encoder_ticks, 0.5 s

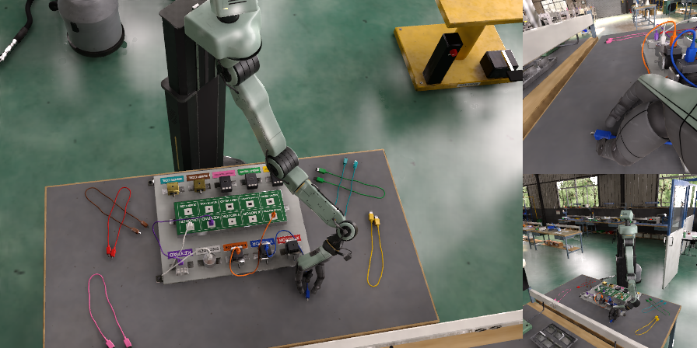R joints 3 33 53 -55 -90 153, 692 -239 823, 46 -52 -72, -75 -67 1, 12, tips 19 34 149, 21 78 150, 8 53 89, -14 49 80. Torso joints 644. Base. Camera 848 -895 2754, -27 40 -87, 74 67 8
2078,2421,2648,1419,1024,3793,12,19,34,149,21,78,150,8,53,89,-14,49,80,644,0,0,2048

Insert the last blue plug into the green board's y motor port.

2081,2435,2612,1420,1039,3809,8,19,39,149,20,76,150,8,53,89,-13,49,79,644,0,0,2048
